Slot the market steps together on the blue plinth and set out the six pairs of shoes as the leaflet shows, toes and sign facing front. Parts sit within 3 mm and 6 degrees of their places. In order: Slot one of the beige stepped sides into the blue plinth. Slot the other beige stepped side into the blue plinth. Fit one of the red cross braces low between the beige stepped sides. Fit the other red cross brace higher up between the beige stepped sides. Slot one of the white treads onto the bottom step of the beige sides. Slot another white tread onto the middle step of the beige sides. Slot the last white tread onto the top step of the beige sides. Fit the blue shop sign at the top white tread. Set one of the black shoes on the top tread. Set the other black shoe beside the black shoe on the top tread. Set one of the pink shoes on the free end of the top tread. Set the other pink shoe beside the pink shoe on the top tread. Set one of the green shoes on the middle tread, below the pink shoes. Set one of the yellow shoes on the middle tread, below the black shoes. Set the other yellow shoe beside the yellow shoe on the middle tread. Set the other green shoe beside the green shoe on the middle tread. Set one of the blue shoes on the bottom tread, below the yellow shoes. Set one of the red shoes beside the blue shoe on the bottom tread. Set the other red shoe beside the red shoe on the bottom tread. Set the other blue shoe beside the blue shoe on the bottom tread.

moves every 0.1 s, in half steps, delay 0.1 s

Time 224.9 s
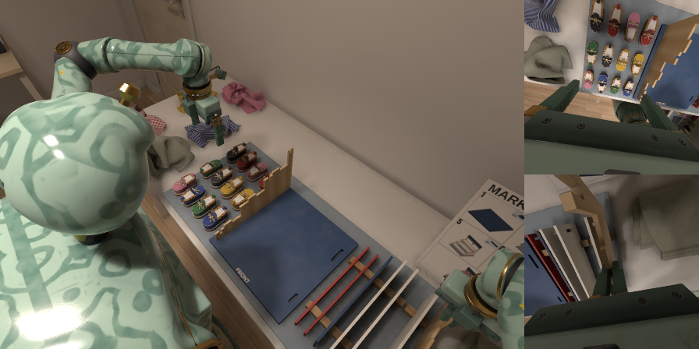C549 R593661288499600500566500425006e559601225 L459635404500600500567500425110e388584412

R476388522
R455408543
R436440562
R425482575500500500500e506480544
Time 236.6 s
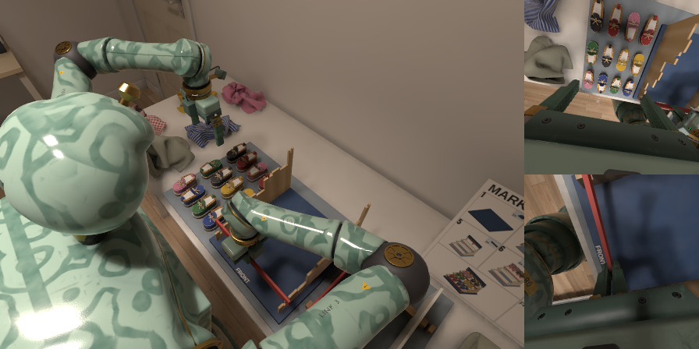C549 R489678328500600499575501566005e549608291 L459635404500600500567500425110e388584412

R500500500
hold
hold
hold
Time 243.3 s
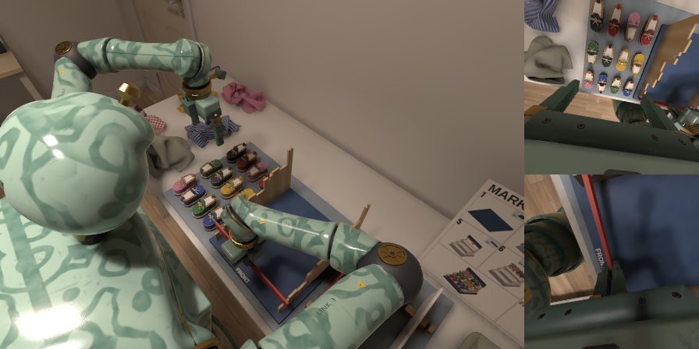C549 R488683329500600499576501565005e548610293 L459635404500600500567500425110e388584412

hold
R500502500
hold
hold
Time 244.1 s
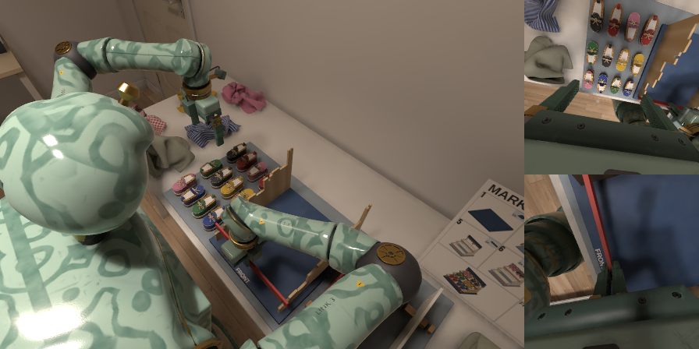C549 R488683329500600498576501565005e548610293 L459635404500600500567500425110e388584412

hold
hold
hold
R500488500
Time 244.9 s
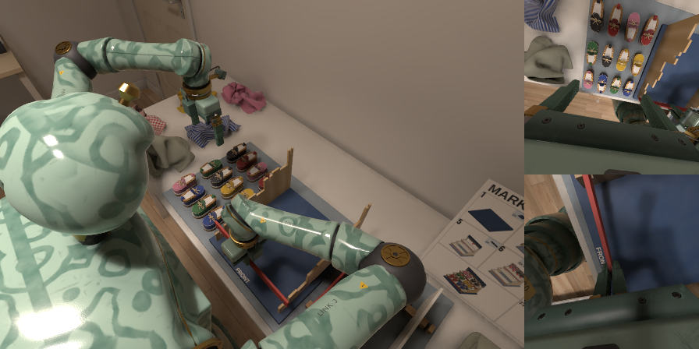C549 R488681328500600499576501565005e548609292 L459635403500600500567500425110e388584412

R502506498
R500504498
R498504498
R500502500
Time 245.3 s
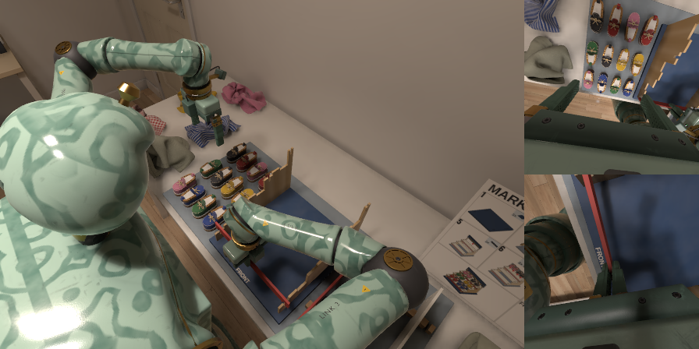C549 R489682328498600500575501566005e549610291 L459635404500600500567500425110e388584412

R504502501
R502504500
R498506498
hold
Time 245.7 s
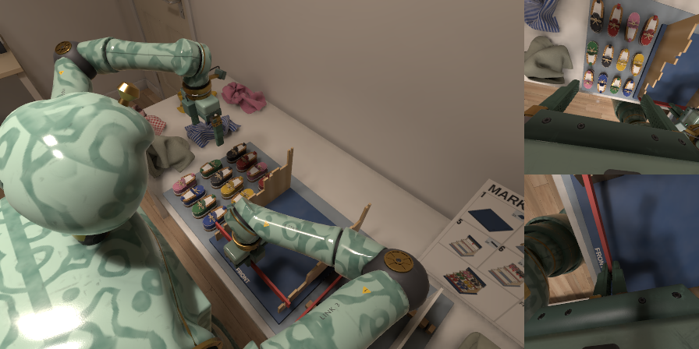C549 R489683328497600501575501566005e550611290 L459635404500600500567500425110e388584412

hold
hold
R500488498
R500476498500500500500
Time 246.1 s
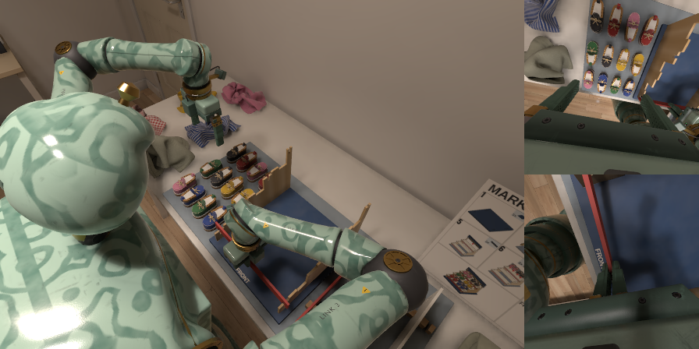C549 R489683328497600501575501566005e549611290 L459635404500600500567500425110e388584412

R498484500498500498500
R500502498495500497500
R500510500497500497500
R500508500500500498500
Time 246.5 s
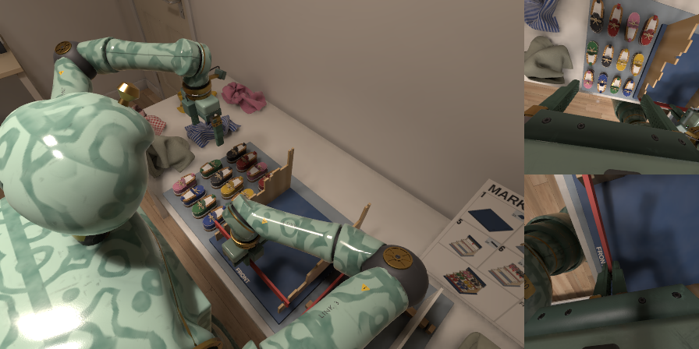C549 R489681328499600499575502566005e549609291 L459635403500600500567500425110e388584412

hold
R502502500
R500502500
R496502499
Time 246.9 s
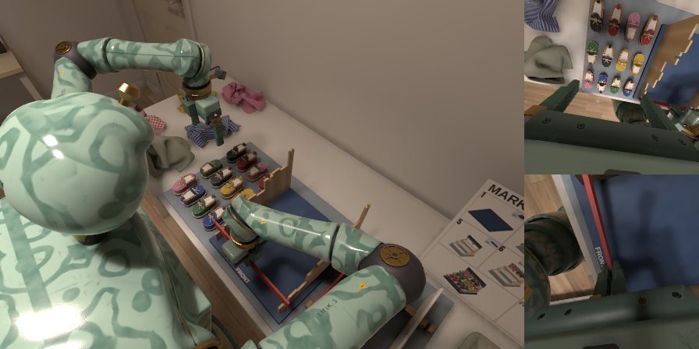C549 R489682328500600499575501566005e548610292 L459635404500600500567500425110e388584412

R495504497
R500504498
R502504500
hold
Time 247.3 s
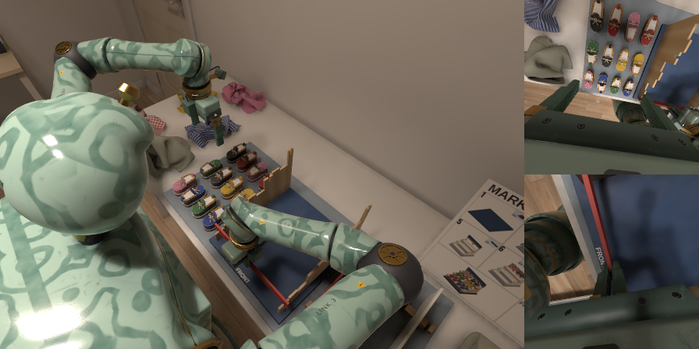C549 R489683328500600498575501566005e548610292 L459635404500600500567500425110e388584412

hold
hold
R498490500
R498484500500500500500
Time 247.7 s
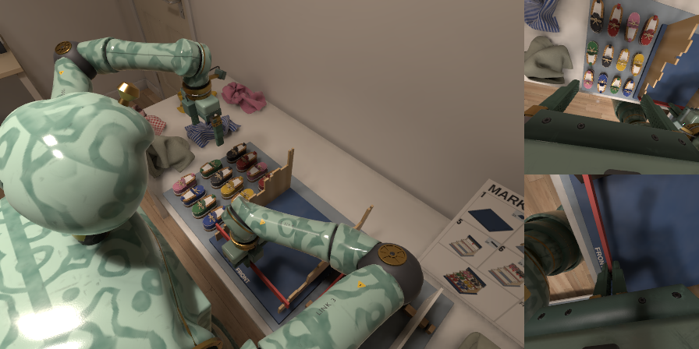C549 R489683328500600498575501566005e548610292 L459635404500600500567500425110e388584412

R500490500500500500500
R498500502502500502500
R498504502
R500506500
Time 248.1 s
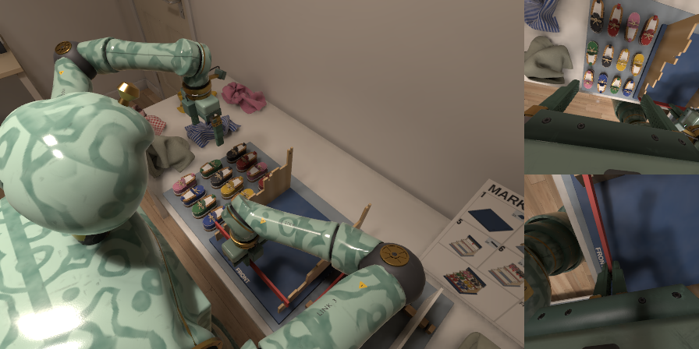C549 R489682328499600499575501566005e548609292 L459635404500600500567500425110e388584412

R498504498
R498502498
R500502500
R504502499
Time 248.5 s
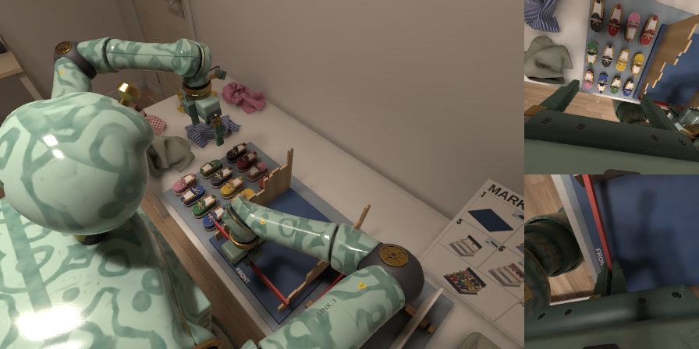C549 R488683329499600499575501566005e548610292 L459635404500600500567500425110e388584412

R502504500
R500506498
R498504498
hold
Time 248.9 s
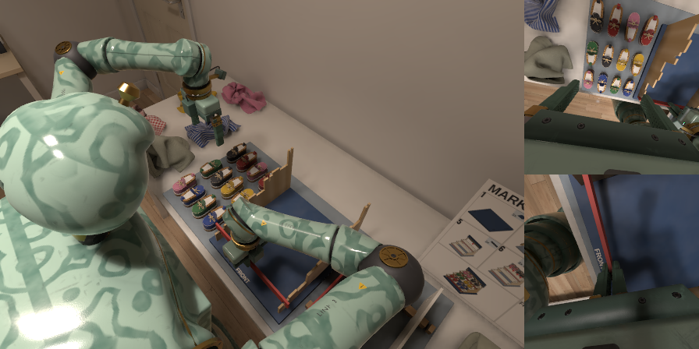C549 R489684328499600499575501566005e548611292 L459635404500600500567500425110e388584412

hold
hold
R502504500
R502508500
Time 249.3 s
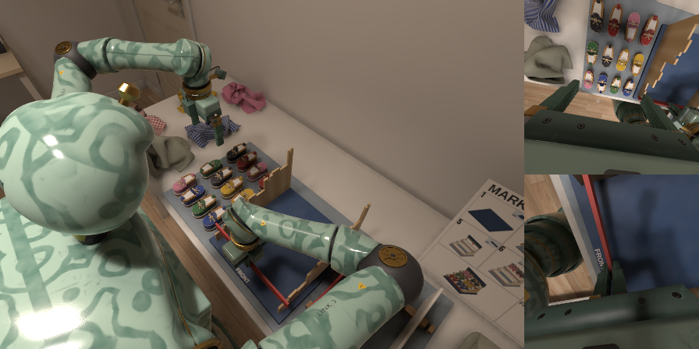C549 R489684328499600499575501566005e548611292 L459635404500600500567500425110e388584412

R502508498
R500504498
R498502498
hold
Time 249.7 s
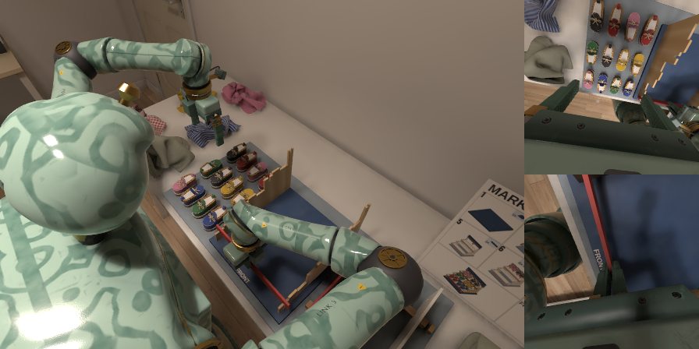C549 R489686328499600499575501566005e548612292 L459635404500600500567500425110e388584412

R497500497
R497500497
R497500497
hold
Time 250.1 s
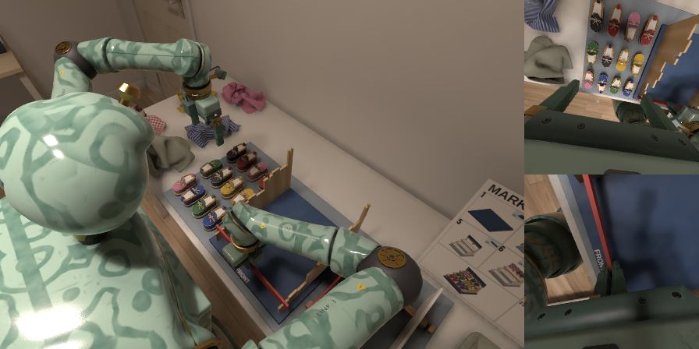C549 R489686328499600499575501566005e548612292 L459635404500600500567500425110e388584412

R500500500
R500502502
hold
R500500500
hold
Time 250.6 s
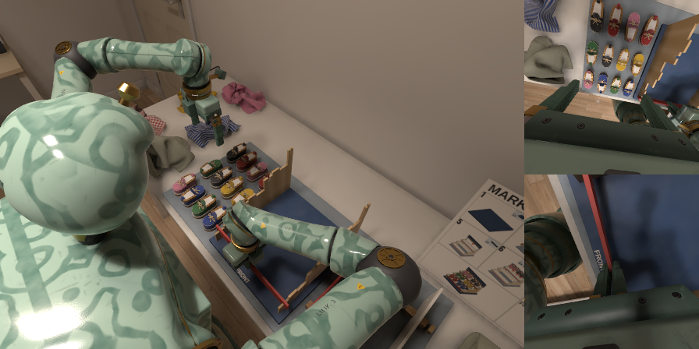C549 R489686328499600499575501566005e548612292 L459635404500600500567500425110e388584412

hold
hold
R500508498
R500516498
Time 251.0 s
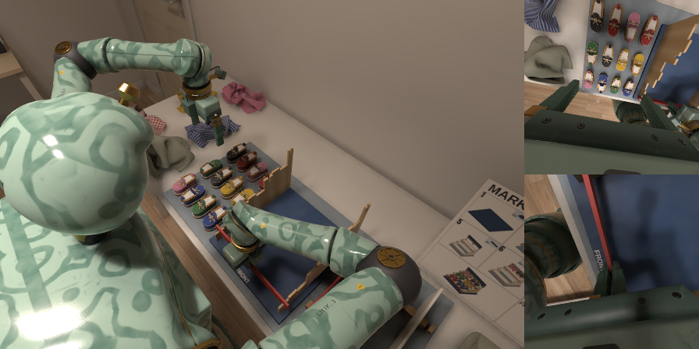C549 R489686328499600499575501566005e548612292 L459635404500600500567500425110e388584412

R500516500
R500512500
hold
hold
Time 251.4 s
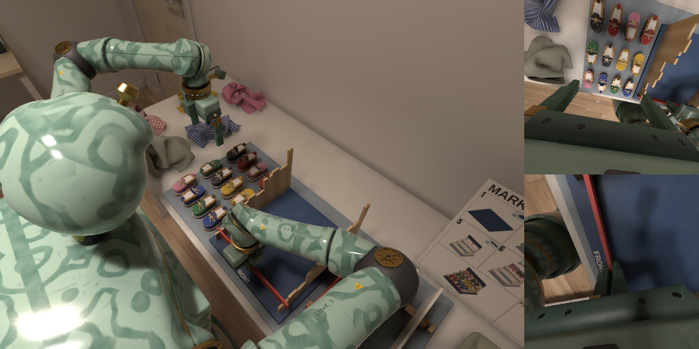C549 R489688328500600499575501566005e548613292 L459635403500600500567500425110e388584412

R500506498
R500502498
R502502500
hold
hold
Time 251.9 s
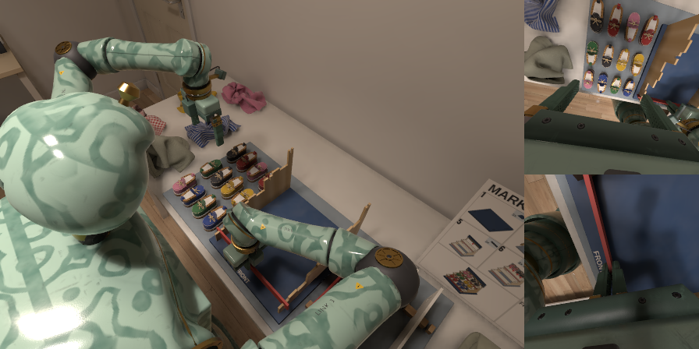C549 R489688328500600499575501566005e548613292 L459635404500600500567500425110e388584412

hold
hold
R502504500
hold
hold
R500506500
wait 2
R502500500
R500496500
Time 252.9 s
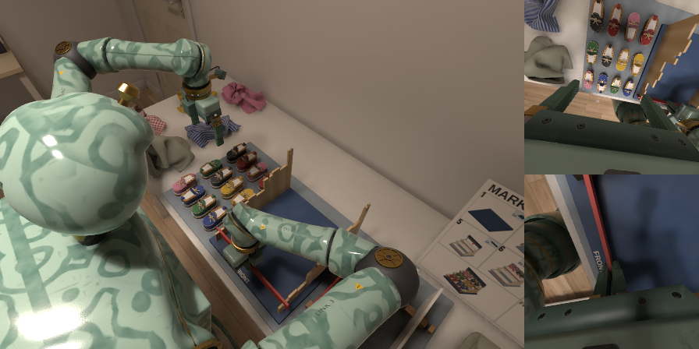C549 R489688328500600499575501566005e548613292 L459635403500600500567500425110e388584412

R500496500
hold
R500498498500498500500
hold
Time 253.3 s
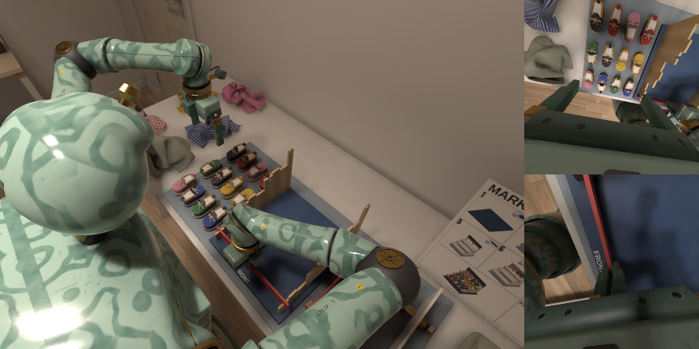C549 R489688328499600499575501566005e548613292 L459635404500600500567500425110e388584412

hold
R500502498
hold
R500504498
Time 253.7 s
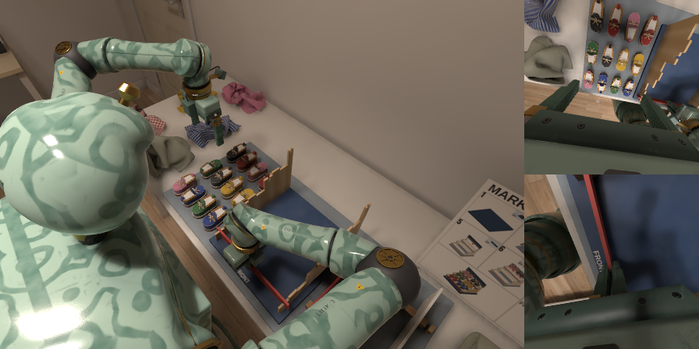C549 R489688328499600499575501566005e548613292 L459635404500600500567500425110e388584412

R500504498
R500504498
hold
hold
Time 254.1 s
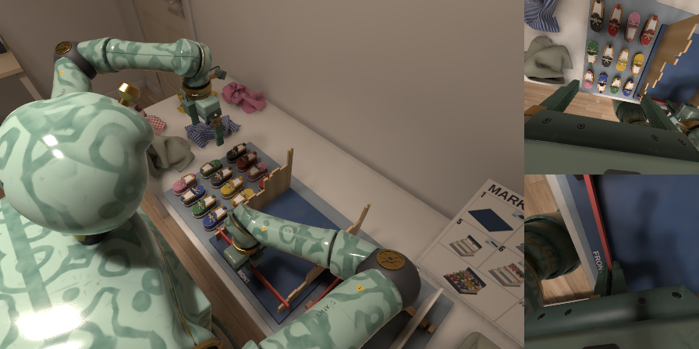C549 R489689328499600500575501566005e548614291 L459635404500600500567500425110e388584412

hold
R500502498500500500500
R500506498503500503500
R500506498505500503500
R500504498505500503500
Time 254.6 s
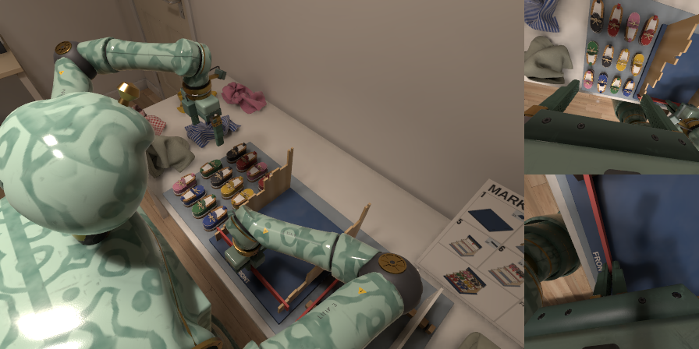C549 R489689328497600501575501566005e549615290 L459635404500600500567500425110e388584412

R500502500
hold
hold
R500500500500500500518
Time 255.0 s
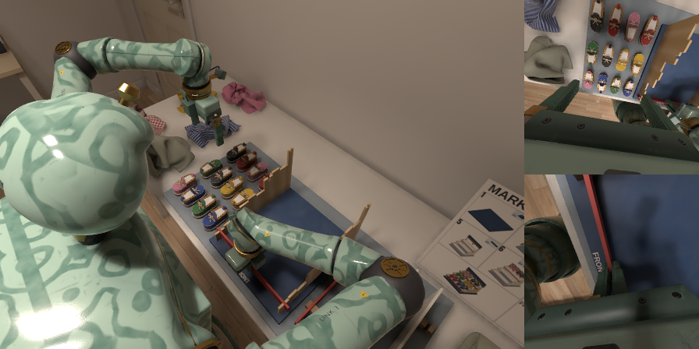C549 R489690328496600503575501566005e550615289 L459635404500600500567500425110e388584412

hold
hold
hold
R498498498
hold
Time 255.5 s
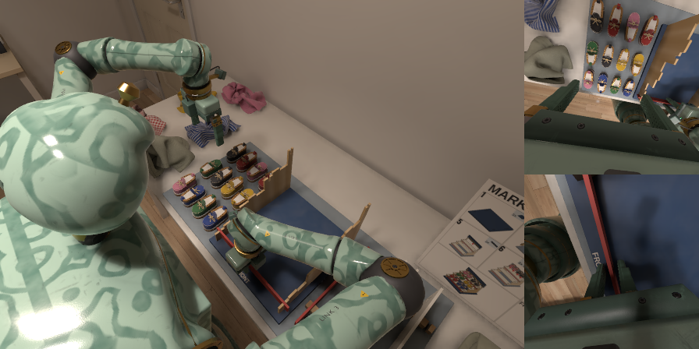C549 R489690328496600503575501566023e550616289 L459635404500600500567500425110e388584412

hold
hold
R502478498
R505456497500496500500
R522444487500478498500
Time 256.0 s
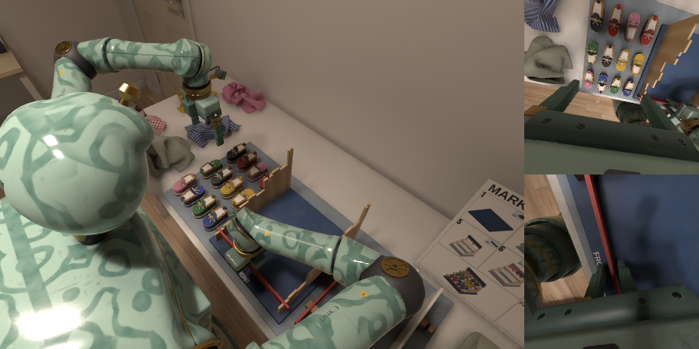C549 R489688328496600503575501566023e550614289 L459635404500600500567500425110e388584412

R544446476499456494500
R563456463498434492500
R576468456498418490500
R584472454498412490500
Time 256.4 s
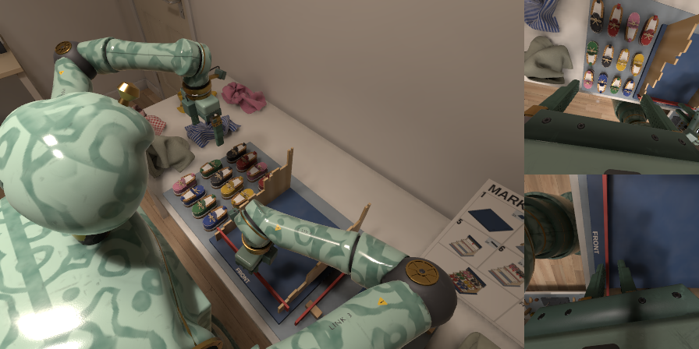C549 R497678323498600502552499585023e554602282 L459635404500600500567500425110e388584412

R586472454497410488500
R585472452497410488500
R584476454497412488500
R582492456498414484500
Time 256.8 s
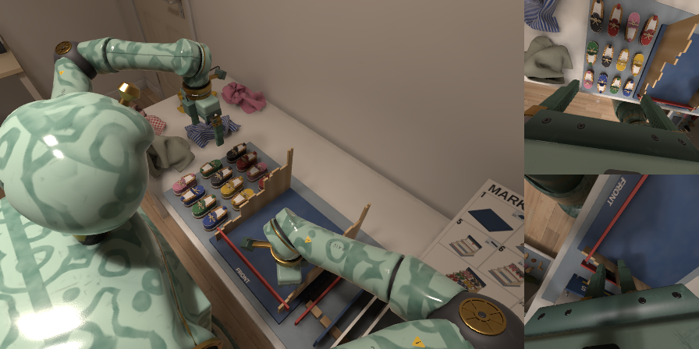C549 R515672314504600502489499599023e559589264 L459635404500600500567500425110e388584412

R577512462504422481500
R558542474509444477500
R536564488514468478500
R518562498511486485500
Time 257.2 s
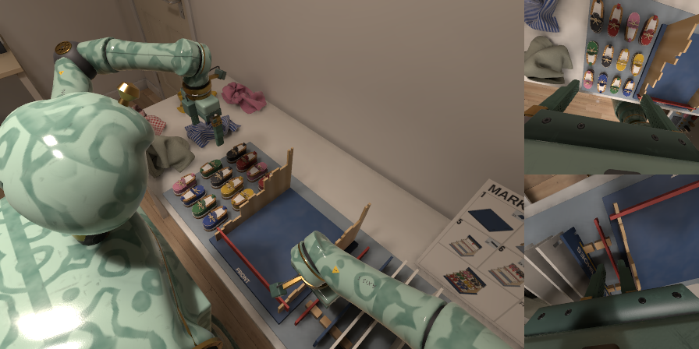C549 R529672307512599508442500582023e559586249 L459635404500600500567500425110e388584412

R507544503
R500522502502500498500
R500506502502500500500
R500500500
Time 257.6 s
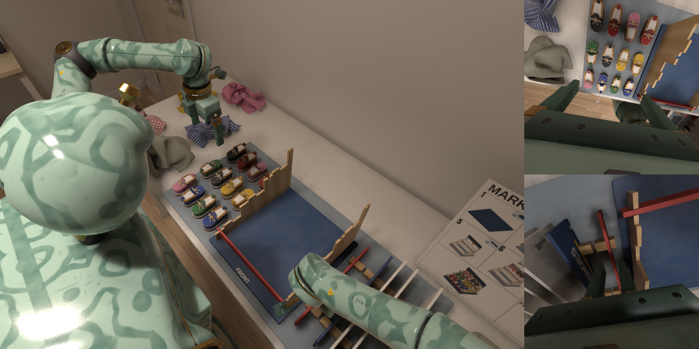C549 R533684306519597516434501576023e561592251 L459635404500600500567500425110e388584412

hold
hold
R503512503
R503526505
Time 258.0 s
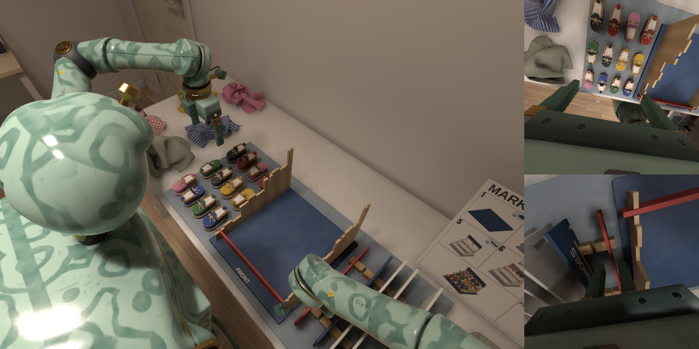C549 R533684306519597516434500575023e561592250 L459635404500600500567500425110e388584412

R506534507
R506534507
R505532505
R505524503502500500500
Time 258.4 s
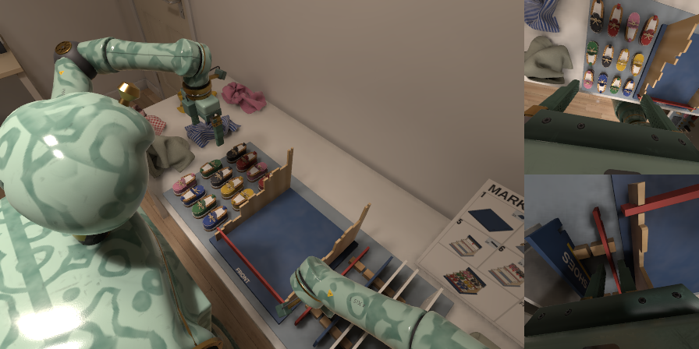C549 R534690308519597516434500576023e561596253 L459635404500600500567500425110e388584412

R502512502
R500504500
hold
R500498498500500500477
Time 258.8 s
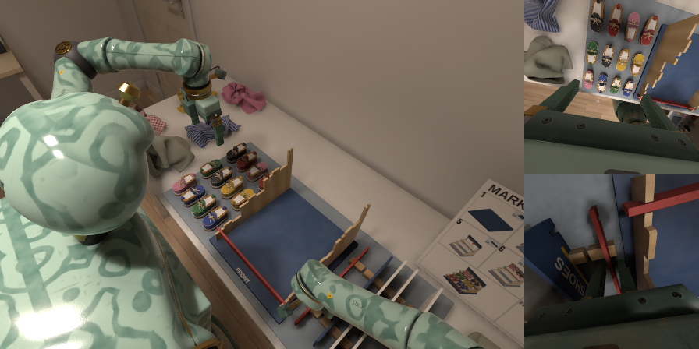C549 R535694308519597517434500576023e562599254 L459635403500600500567500425110e388584412

R500498498
hold
hold
hold
hold
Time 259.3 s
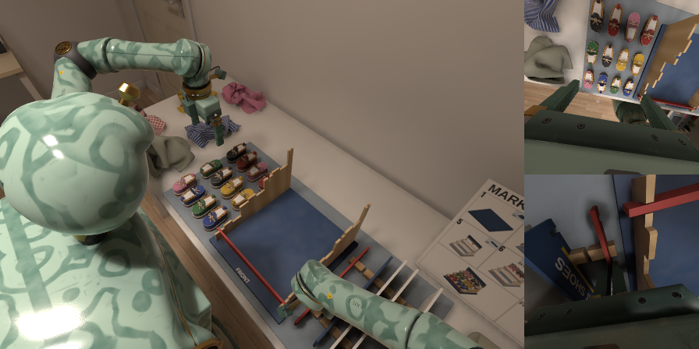C549 R535694308519597517434500576005e562599254 L459635404500600500567500425110e388584412

R495478497e500500484
R492452494e501490469
R490422494497502503500e499462467
R491400498493504506500
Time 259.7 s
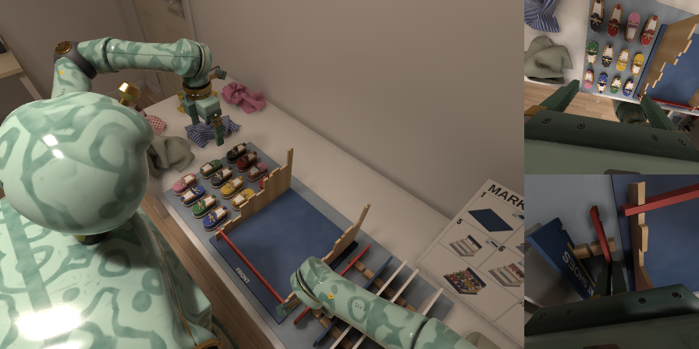C549 R534688307519597517435500576005e562598251 L459635403500600500567500425110e388584412

R492384508490508509500
R490382519490516509500
R487388540491530506500
R483400559491542504500
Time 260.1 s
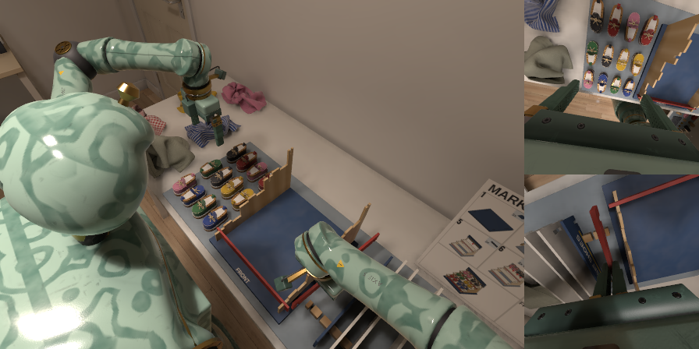C549 R532664310515599509442501581005e559584247 L459635403500600500567500425110e388584412

R477426577494552501500
R474454590498560498500
R472478595501564496500
R474492594503564493500
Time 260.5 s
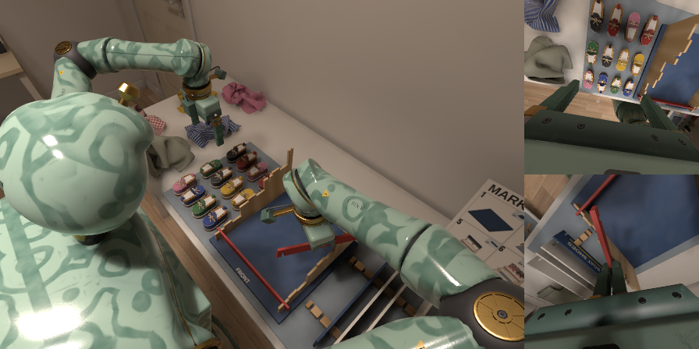C549 R527650327516599498479505598005e554575265 L459635404500600500567500425110e388584412

R474498592503564493500
R472500595503566493500
R472502595502566491500
R474502592502564491500
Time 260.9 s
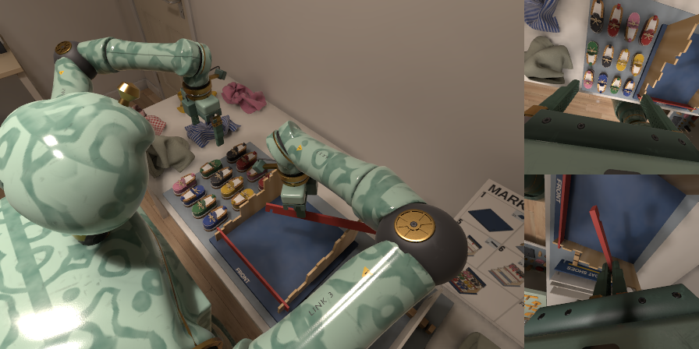C549 R522650347518598490527505596005e544577288 L459635404500600500567500425110e388584412

R476502592502562491500
R475502588502560491500
R479510570503550493500
R487522552503536493500
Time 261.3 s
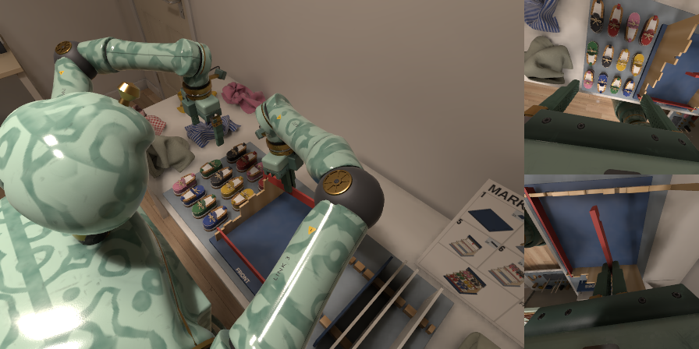C549 R516650366518597481567502574005e529581307 L459635404500600500567500425110e388584412

R496528528501520496500
R500528508502506498500
R502518500
hold
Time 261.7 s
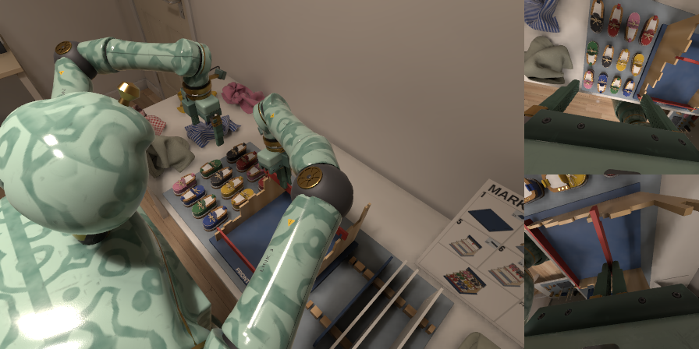C549 R515656372517596480576500565005e522587314 L459635404500600500567500425110e388584412

hold
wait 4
R500502500
R502506500
R502508500
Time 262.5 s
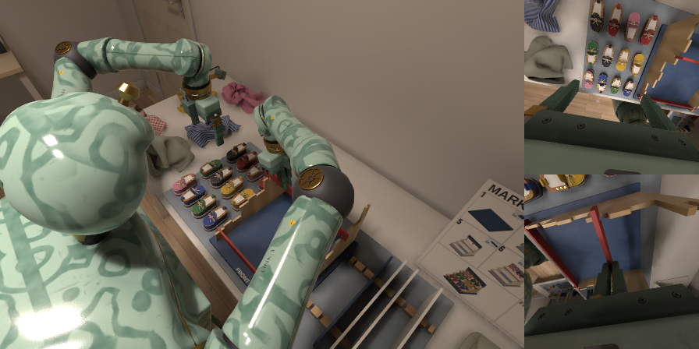C549 R515657372517596480575500566005e522588314 L459635404500600500567500425110e388584412

R500506500
R498508498
R500512498
hold
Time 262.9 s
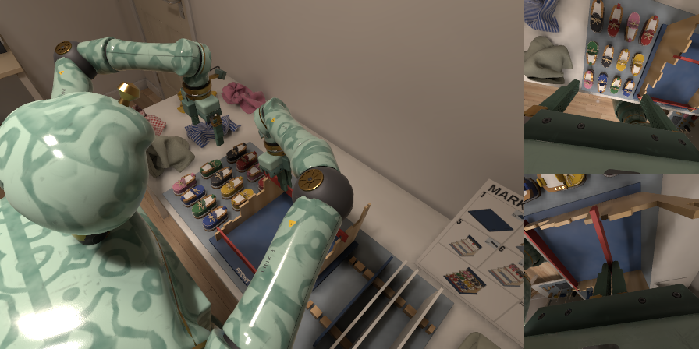C549 R515659372518596480575500566005e522589314 L459635404500600500567500425110e388584412

R500502500
hold
hold
R500506498
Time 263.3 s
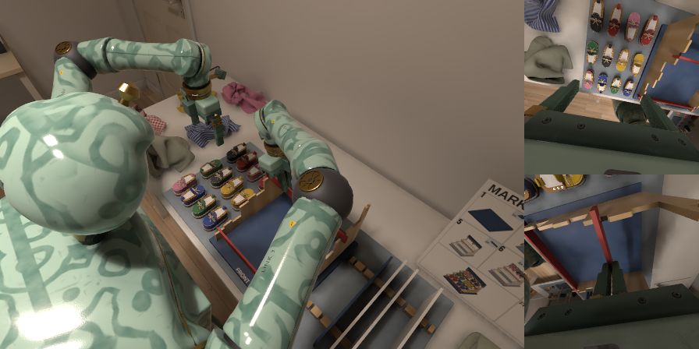C549 R515659372517596480575500566005e522590314 L459635404500600500567500425110e388584412

R500512498
R500514498
R500512498
hold
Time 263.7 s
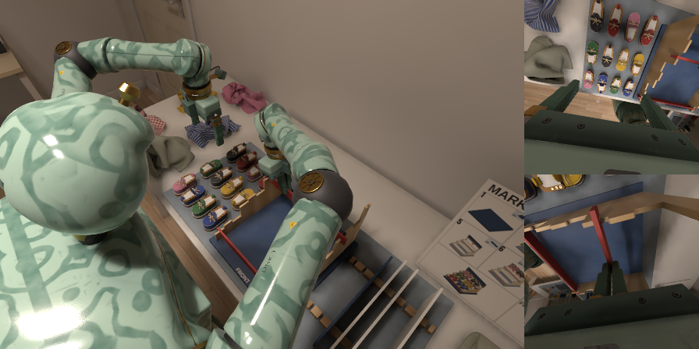C549 R515662372518596480575500566005e522591314 L459635404500600500567500425110e388584412

hold
hold
R500500500500500500500
hold
R500498498
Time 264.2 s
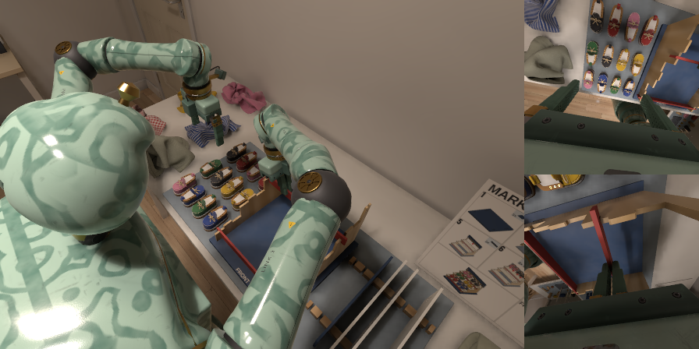C549 R515662372518596479575500566005e522592315 L459635404500600500567500425110e388584412

hold
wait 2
R500500500
R500504500502500502500
R500506498
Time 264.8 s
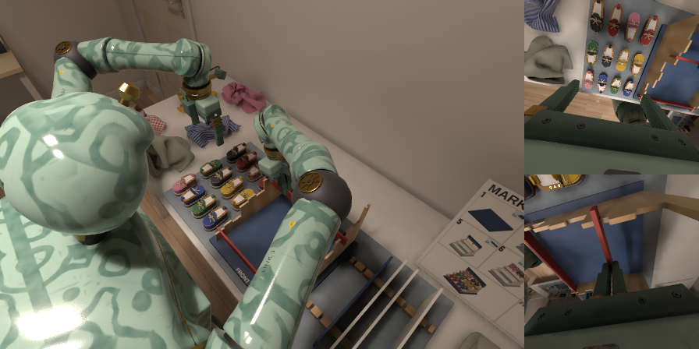C549 R515662372518596479575500566005e522592315 L459635404500600500567500425110e388584412

R498508498
hold
R498502500
hold
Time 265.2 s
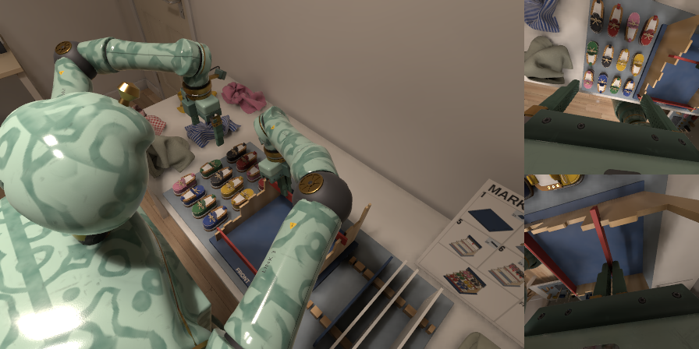C549 R515664371518596480575500566005e523592315 L459635404500600500567500425110e388584412

hold
R500496498
R498492500503500503500
R498490500
R500490500502500502500
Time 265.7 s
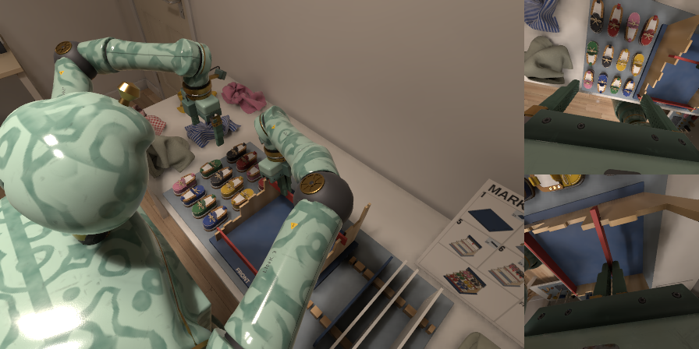C549 R515663372517597481575500566005e523592314 L459635404500600500567500425110e388584412

hold
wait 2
R498500498
hold
R500500498
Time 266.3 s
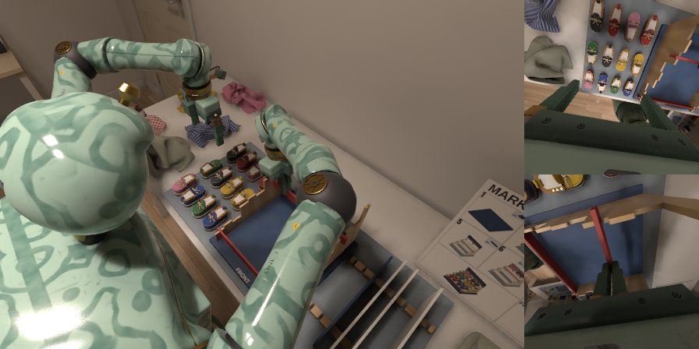C549 R515662372516597482575500566005e524592314 L459635404500600500567500425110e388584412

R500502498
R500504498
hold
hold
